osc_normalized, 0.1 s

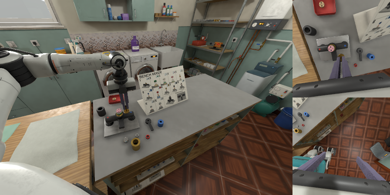R 290 -332 431, 0 0 -100, 0 -100 0, 128. L 485 298 172, 0 -1 -100, 65 -76 0, 7. Base. Head 22 38. Camera 150 33 558, 73 30 -61, 38 -93 0

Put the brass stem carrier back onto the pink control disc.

[0.000, 0.000, 0.000, 0.000, 0.000, 0.000, -1.00, 0.004, 0.107, 0.007, 0.003, 0.003, 0.001, 1.00, 0.000, 0.000, 0.000, 0.000, 0.000]
